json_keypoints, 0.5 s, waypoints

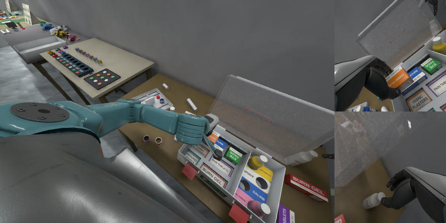R 639 -330 159, 0 0 -100, 88 48 0, 32, tips 15 23 124, 21 70 125, 4 70 125. L 419 58 174, 17 -8 -98, -98 5 -17, 43, tips 15 -17 124, 21 -74 125, 4 -75 125. Base. Camera 131 47 593, 50 39 -77, 62 -79 0
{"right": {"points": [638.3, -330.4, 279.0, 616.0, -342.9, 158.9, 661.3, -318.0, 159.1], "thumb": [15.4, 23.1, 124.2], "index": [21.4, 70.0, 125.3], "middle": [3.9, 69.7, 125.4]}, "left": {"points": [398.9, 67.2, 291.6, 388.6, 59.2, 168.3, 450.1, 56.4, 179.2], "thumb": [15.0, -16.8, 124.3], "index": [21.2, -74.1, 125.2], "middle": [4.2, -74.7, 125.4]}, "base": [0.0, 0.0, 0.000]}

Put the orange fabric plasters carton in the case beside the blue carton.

{"right": {"points": [637.9, -330.0, 278.9, 615.6, -342.7, 158.8, 661.0, -317.8, 158.9], "thumb": [15.5, 22.9, 124.1], "index": [21.4, 70.7, 125.3], "middle": [4.0, 69.6, 125.4]}, "left": {"points": [384.2, 63.7, 204.4, 380.8, 55.0, 82.4, 427.8, 52.9, 90.6], "thumb": [15.8, -27.1, 123.1], "index": [21.0, -68.3, 124.5], "middle": [4.2, -71.0, 124.5]}}
